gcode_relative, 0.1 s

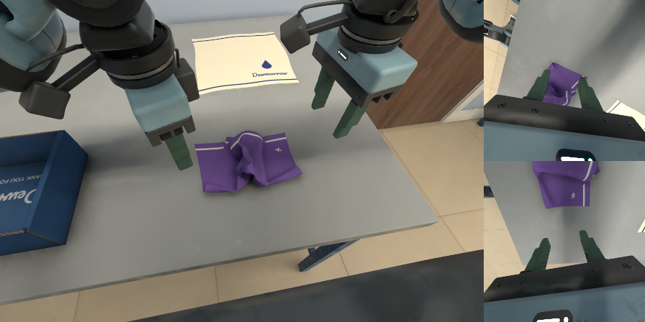R 454 -192 114, 3 -2 -100, 98 18 3, 54. L 437 45 112, 0 -2 -100, 95 31 -1, 50. Base. Head -10 56. Camera 229 -12 362, 55 -10 -83, -17 -98 0

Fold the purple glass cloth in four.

T1 G91 G1 X-4.0 Y4.4 Z-0.8 A0.2 B0.3 C-2.5 S51.2
T2 G91 G1 X-1.6 Y4.6 Z-0.1 A0.0 B0.0 C-3.8 S50.4
